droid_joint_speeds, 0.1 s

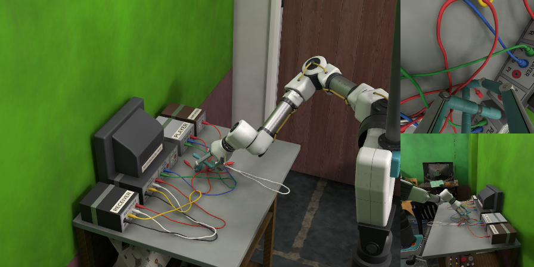R joints 93 46 -120 113 31 -61 100, 695 -200 10, 62 -8 -78, 78 -9 62, 28, tips 0 53 154, 5 -1 197, -3 -1 197. Torso joints 292. Base. Camera -83 1517 1454, 34 -76 -56, -92 -40 -1

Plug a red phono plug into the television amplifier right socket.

[0.10, 0.01, 0.01, 0.07, 0.09, -0.04, -0.02, 0.80, 0.000, 0.000, 0.000, 0.000, 0.000, 0.000, 0.000, 0.000, 0.000, 0.000, 0.000, 0.000, 0.00]
